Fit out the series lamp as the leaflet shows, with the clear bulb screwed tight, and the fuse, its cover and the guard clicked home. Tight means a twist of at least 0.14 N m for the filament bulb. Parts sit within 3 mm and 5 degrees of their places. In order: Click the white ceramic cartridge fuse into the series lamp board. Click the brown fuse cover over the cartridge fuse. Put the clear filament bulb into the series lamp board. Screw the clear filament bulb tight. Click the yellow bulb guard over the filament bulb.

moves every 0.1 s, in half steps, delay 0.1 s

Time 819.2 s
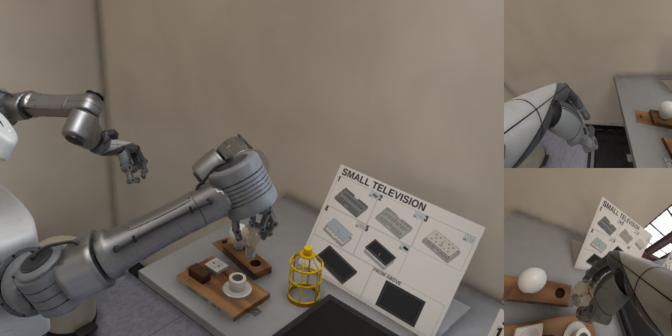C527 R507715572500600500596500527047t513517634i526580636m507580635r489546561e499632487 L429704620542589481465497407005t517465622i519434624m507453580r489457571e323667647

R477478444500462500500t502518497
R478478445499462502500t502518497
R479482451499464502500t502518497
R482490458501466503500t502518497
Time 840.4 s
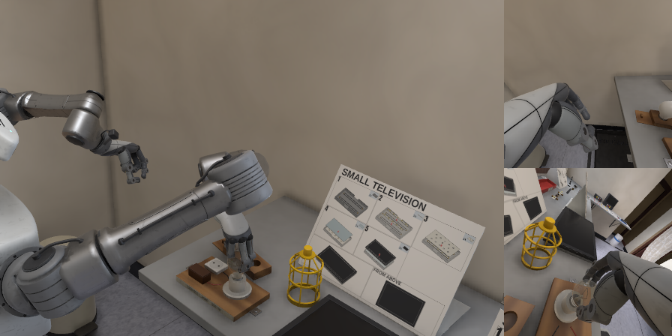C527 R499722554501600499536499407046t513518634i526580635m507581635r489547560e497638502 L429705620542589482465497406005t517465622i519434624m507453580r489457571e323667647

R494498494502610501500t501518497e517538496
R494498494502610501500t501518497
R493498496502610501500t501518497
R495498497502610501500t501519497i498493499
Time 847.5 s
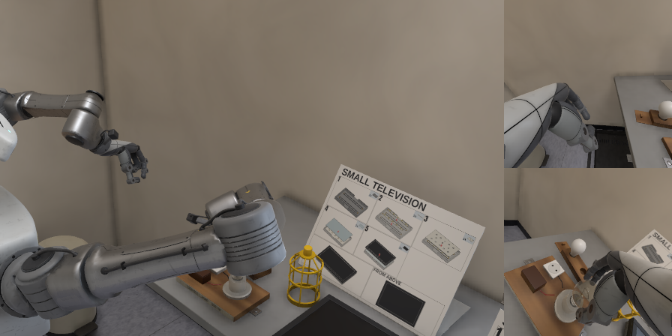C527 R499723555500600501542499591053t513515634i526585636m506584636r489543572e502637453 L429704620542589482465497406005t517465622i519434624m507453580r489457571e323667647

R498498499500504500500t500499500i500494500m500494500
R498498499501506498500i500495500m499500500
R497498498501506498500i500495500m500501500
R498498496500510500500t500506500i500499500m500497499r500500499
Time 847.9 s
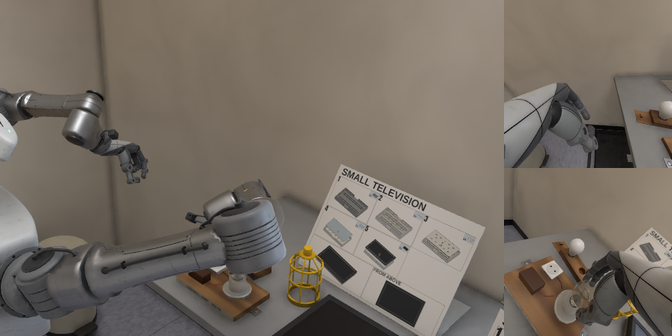C527 R499723555501600501545499589050t513514634i526580636m506582636r489543572e502637453 L429704620542589482465497406005t517465622i519434624m507453580r489457571e323667647

R498500496499534502500t501512499i499496499m500493499r500501497e497484531
R499500497500562500500t501518497i499492498m500490497r500500497
R498498499498586499500t501516497i499491498m500490497r500500497
R498498499498600499500t501515497r500500497
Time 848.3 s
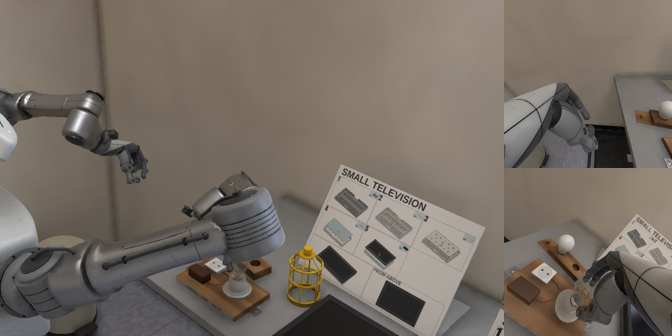C527 R499723555500600501564499576046t513518634i526580635m507581635r489544569e502634458 L429704620542589482465498406005t517465622i519434624m507453580r489457571e323667647

R498498499498606499500t500515498r500500497e490486615
R499498497499606497500t500516498r500500497
R498498496498606499500t501516498r500501497
R498498496498606499500t501516498r500501497e482510601
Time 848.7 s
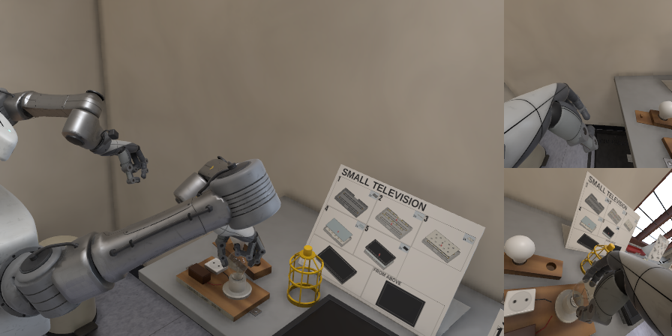C527 R499723555501600501600499504046t513518634i526580635m507581635r489544565e500632478 L429704620542589482465497406005t517465622i519434624m507453580r489457571e323667647

R498498496497604501500t501516497r500501497
R498498496497604501500t501516497
R496498495497606501500t501516497r500501498
R496498495498604499500t500516498e496536554
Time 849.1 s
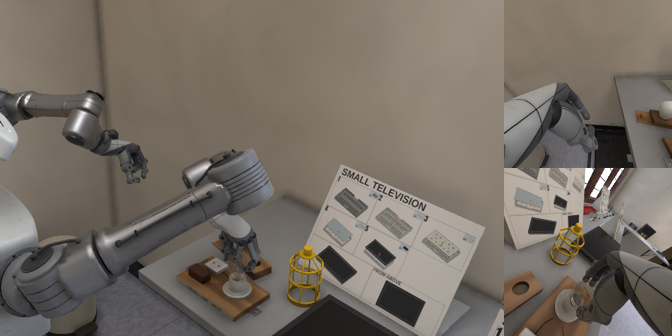C527 R499723554501600500575500434046t513518634i527580635m507581635r489545561e498635495 L429704620542589482465497406005t517465622i519434624m507453580r489457571e323667647

R496500495498604499500t500516498r500502499e491520544
R496498495500602500500t501516498
R495498497500590500500t501516497e504526517
R501498498500572500500t501516497m499492498
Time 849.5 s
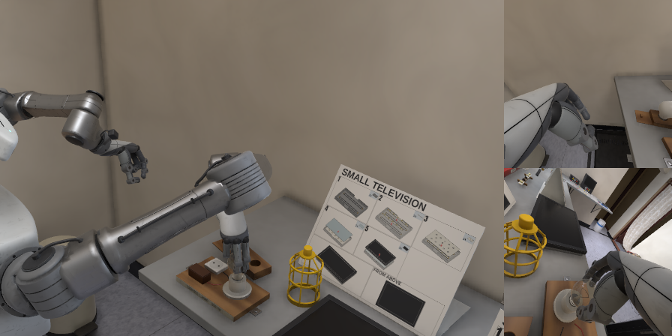C527 R498723554501600499512499401045t513518634i527580635m507579635r489547560e497640503 L429704620542589482465498406005t517465622i519434624m507453580r489457571e323667647

R504498498502542501500t501516497m499494499
R504500498502518501500t501517498
Rt501517497
R499498497t501517497
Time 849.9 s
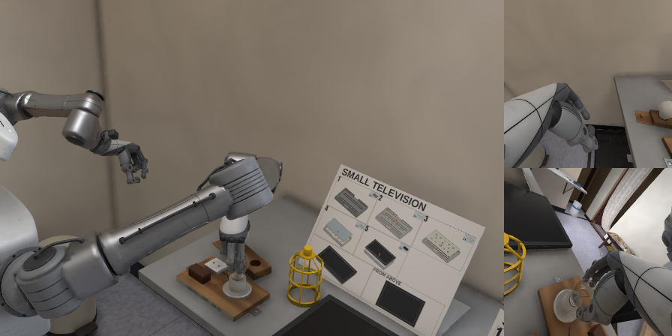C527 R499723554500600498487498401047t513517634i527580635m507580635r489547560e498643503 L429704620542589482465497406005t517465622i519434624m507453580r489457571e323667647

R499498497500506500500t501517497
R499500497500530500500t501517497
R499500497502556501500t501517497
R498498496502570501500t501517498i497492499
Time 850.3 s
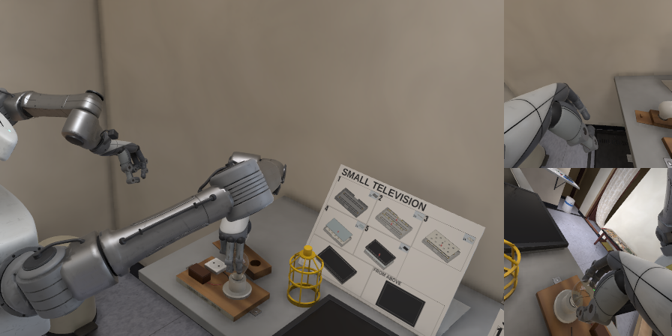C527 R499723554500600498478498402046t513517634i527580635m507580635r489547560e499644503 L429704620542589482465497406005t517465622i519434624m507453580r489457571e323667647

R499498497501574498500t501516498e514518478
R500498496501576498500t501517497
R502498494502570501500t501517497
R503498495502546501500t501518497m500494498
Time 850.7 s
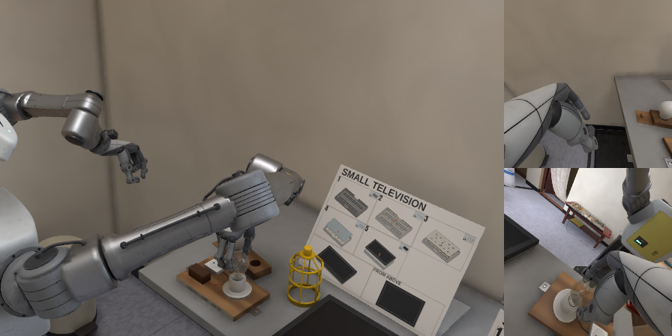C527 R498723555500600499429499429047t513516634i526580636m506579635r489547560e502647498 L428704620542589482465497406005t517465622i519434624m507453580r489457571e323667647

R500498496502520501500t501518497
Rt501518497
Rt501518497
R500498496500506500500t501518497
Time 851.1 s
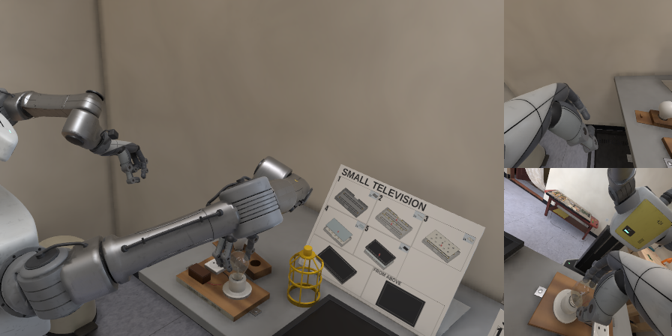C527 R498724554499600499420499440046t513517634i526579635m507579635r489547560e503648495 L429704620542589482465497406005t517465622i519434624m507453580r489457571e323667647

R500498496500530500500t500517497
R500498496500556500500t500517497
R500498496500570500500t500517497
R500498493502574501500t500517498m500495499e513496444
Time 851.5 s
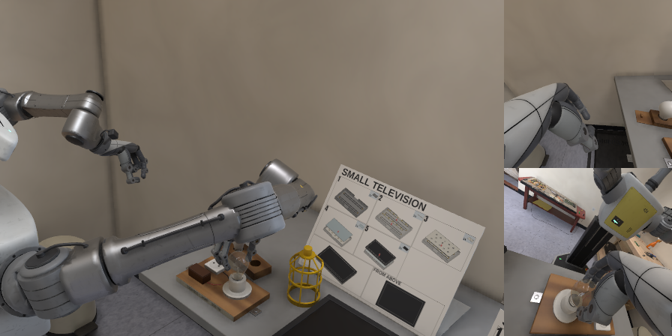C527 R498724555499600499408499462045t513517634i526579635m507578635r489547560e505649491 L429705620542589481465497406005t517465622i519434624m507453580r489457571e323667647

R500496493503576499500t500517498
R499496494503572499500t500519497
R498496499502546501500t500518497m500492498
R499498502502520501500t500517497i499494499
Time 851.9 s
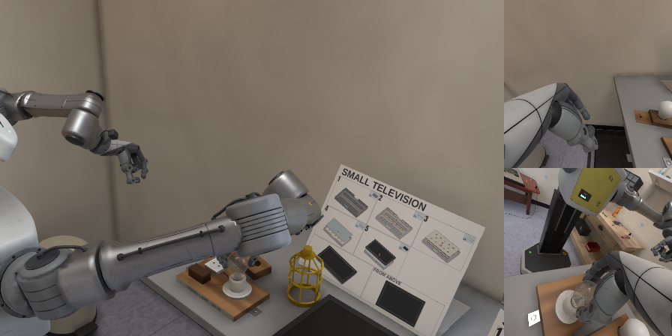C527 R499723554499600500401499510047t513517634i526579635m507581636r489547560e507647478 L429704619542589482465498407005t517465622i519434624m507453580r489457571e323667647

Rt500517497
Rt500517497m499492498
Rt500517497
R497498498500500500500t500517497
R497498498500502500500t500509499i499497499m500496499
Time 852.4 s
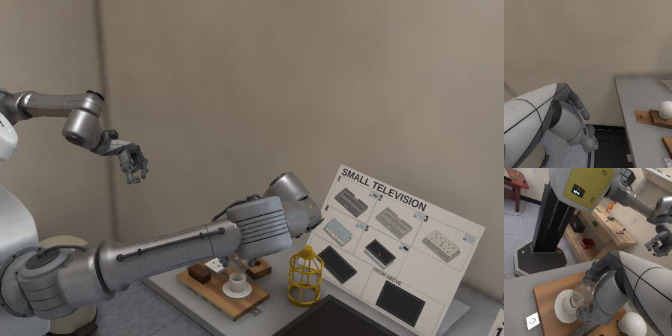C527 R499723554499600500401499514046t513517634i526579635m507580635r489547560e507647476 L429704620542589482465497406005t517465622i519434624m507453580r489457571e323667647

R497498498500504500500t500501500i500501500m501500500
R497498498500506500500t500499500m500501500
R498498499500506500500i500501500m500501500
R499498497500506500500i500501500m500501500
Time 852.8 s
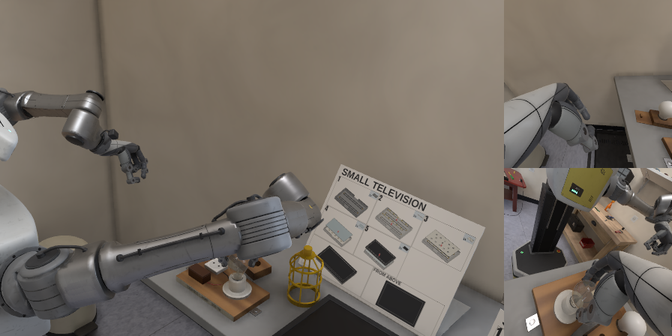C527 R498723554499600500401499516049t513515634i526580635m508581636r489547560e507647475 L429704620542589482465497406005t517465622i519434624m507453580r489457571e323667647

R499498497500506500500t500499500i500502500m500502500
R497486498t499496500i500505500m500505500
R498464499t499493500i500509500m500509500r500498505
R500446500t499496500
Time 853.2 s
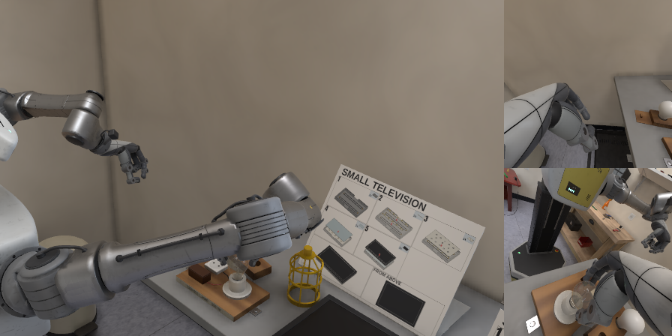C527 R498722554499600500402499519056t512512634i526584635m507585636r489547560e507647474 L429704620542589482465497406005t517465622i519434624m507453580r489457571e323667647

R501440498t500499500r500499506
R508444498500506500500t500502500r500499506
R520454499500512500500i499501500r500499505
R538464501500522500500t500502500m499500500r500499504
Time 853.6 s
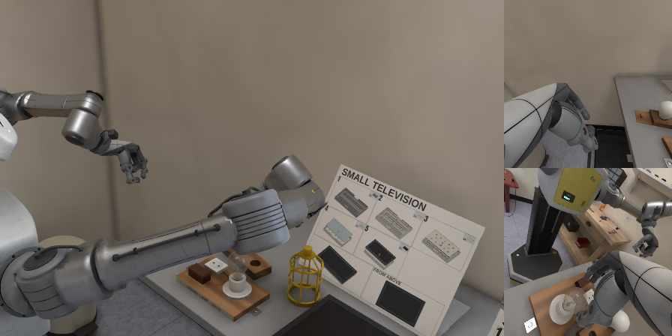C527 R499711554499600500402499521064t512510634i526590635m507591636r489545567e505642473 L429704620542589482465497406005t517465622i519434624m507453580r489457571e323667647

R555474500500532500500
R565480502500538500500
R568484501498540499500
R570484502499540497500
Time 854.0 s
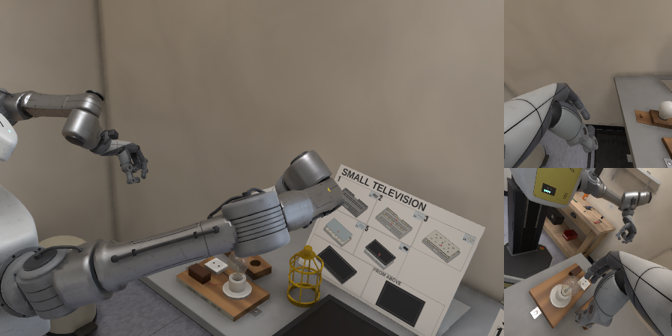C527 R512705555498600500410498544063t512511634i525590635m506591636r489544571e505641470 L429704620542589482465497406005t517465622i519434624m507453580r489457571e323667647

R570484502499540497500e501500503
R568484501501538498500e500498504
R568484501501538498500e501502506
R567484503499540497500
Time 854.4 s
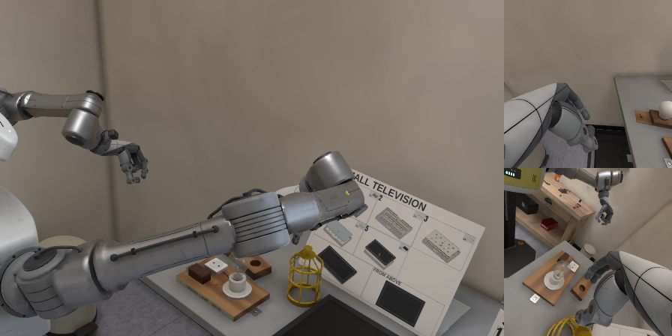C527 R527702556499600500426499567063t512511634i525590635m506591636r489544571e505641469 L429704620542589482465497406005t517465622i519434624m507453580r489457571e323667647

R565488502499540497500
R553498503501532498500
R538514501501522498500
R522528500499512497500
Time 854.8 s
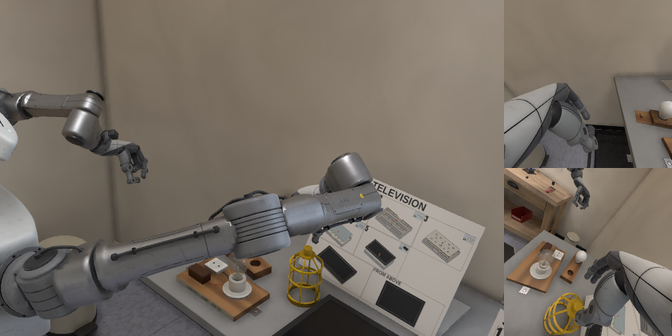C527 R539701556499600500445499584063t512511634i525590635m506591636r489544571e505642469 L429704620542589482465498406005t517465622i519434624m507453580r489457571e323667647

R507536500
R500530500
R498516499
hold
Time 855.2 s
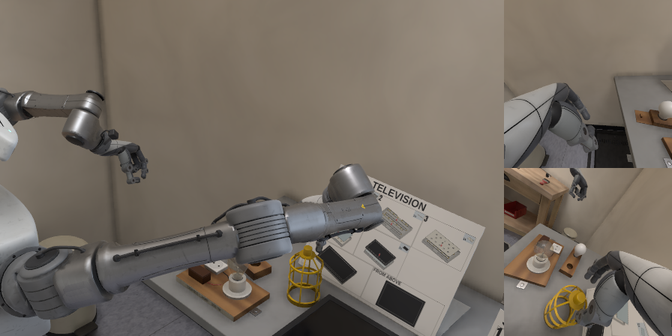C527 R542707556500600499448500586063t512511634i525590635m506591636r489544571e507645469 L429704620542589482465497406005t517465622i519434624m507453580r489457571e323667647

hold
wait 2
R498508499t500501500i500498500m500498500
R499520497502502501500t501505500i500495500m500494500
R498526496t501508500i500492500m500491500
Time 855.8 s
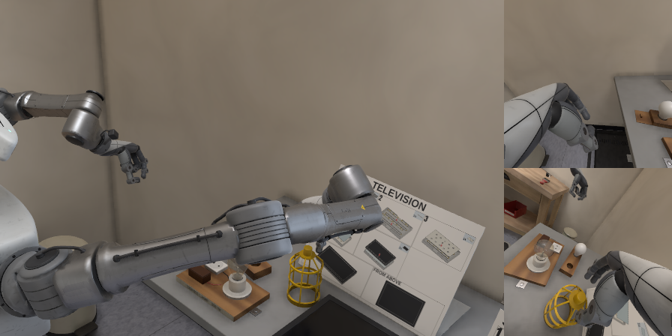C527 R542708557500600500448500586062t512512634i525590635m506590636r489544571e507646469 L429704620542589482465497406005t517465622i519434624m507453580r489457571e323667647

R498522496t502510500i500490500m500490500
R497512498t501509500i500495500m500494500
Rt501503500i500495500m500495500
Rt500503500
